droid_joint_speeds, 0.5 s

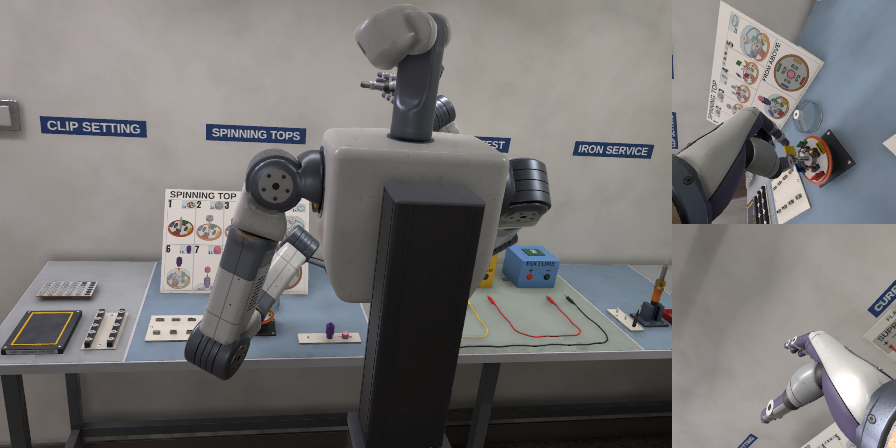R joints 51 16 -27 126 11 -66 119, 570 -33 1430, 50 86 12, 86 -51 8, 96, tips 15 -12 123, 21 106 124, 4 106 125, -13 107 122, -28 104 102. L joints -6 17 -26 126 -26 -86 17, 427 221 913, 7 44 -90, -100 3 -6, 6, tips 15 -31 125, 15 -61 126, 7 -44 72, -10 -41 64, -21 -39 58. Torso joints 808. Base. Camera -884 260 1594, 92 -14 -35, -13 -99 8

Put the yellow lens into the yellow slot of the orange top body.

[-0.01, 0.01, 0.01, 0.00, 0.01, 0.01, 0.00, 0.00, 0.000, 0.000, 0.000, 0.000, 0.000, 0.000, 0.000, 0.000, 0.000, 0.000, 0.000, 0.000, 0.000, 0.000, 0.000, -0.01, -0.12, -0.06, -0.21, -0.20, 0.04, 0.19, 1.00, 0.000, 0.000, 0.000, 0.000, 0.000, 0.000, 0.000, 0.000, 0.000, 0.000, 0.000, 0.000, 0.000, 0.000, 0.000, 0.000, 0.000, 0.000, 0.000]
